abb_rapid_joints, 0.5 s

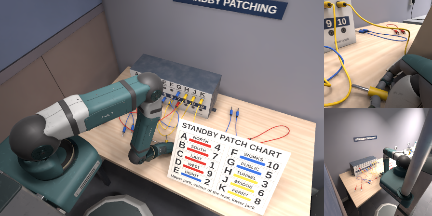R joints 29 89 113 -77 55, 455 -174 -1, 63 21 -74, 35 -94 3, 3, tips 18 34 106, 18 57 107, 6 45 63. Torso joints 792. Base. Camera -69 -433 963, 58 30 -76, 42 -91 -5
MoveAbsJ [28.6,89.1,112.6,-76.5,54.8], vmax, fine, tool0;
g_MoveTo 2.8;
Set_thumb [17.9,33.5,106.2];
Set_index [18.5,57.3,107.2];
Set_middle [6.4,45.3,62.7];
Set_torso [792.5];
Set_base [0.0,0.0,0.0];

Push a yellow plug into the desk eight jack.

MoveAbsJ [28.2,78.0,121.1,-69.5,57.8], vmax, fine, tool0;
g_MoveTo 0.0;
Set_thumb [19.3,47.4,99.5];
Set_index [21.7,43.1,100.0];
Set_middle [6.4,45.3,62.3];
Set_base [-0.1,0.0,0.0];
